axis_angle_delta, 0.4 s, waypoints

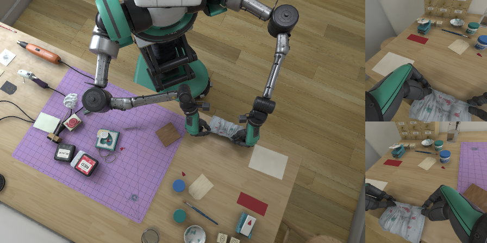R 581 -11 33, 28 60 -75, 67 -68 -29, 0, tips 13 40 125, 17 53 126, 7 45 63, -10 43 56, -22 42 51. L 662 78 28, -22 -46 -86, -97 3 24, 0, tips 15 -37 126, 17 -49 125, 6 -45 63, -10 -43 56, -22 -42 51. Camera 761 -202 1046, -25 10 -96, 39 92 0

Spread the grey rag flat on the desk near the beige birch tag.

right position: 3.7 -3.8 -0.3; rotation: 0.62 0.78 -0.01 9.4; thumb: 0.3 1.7 -0.6; index: 0.2 -1.6 -0.7; middle: 0.0 0.0 0.0; ring: 0.0 0.0 0.0; little: 0.0 0.0 0.0
left position: 3.7 -3.8 -0.4; rotation: 0.80 0.51 0.32 10.7; thumb: 0.1 -1.8 -0.6; index: 0.2 1.5 -0.7; middle: 0.0 0.0 0.0; ring: -0.1 0.0 0.0; little: 0.1 0.1 0.0
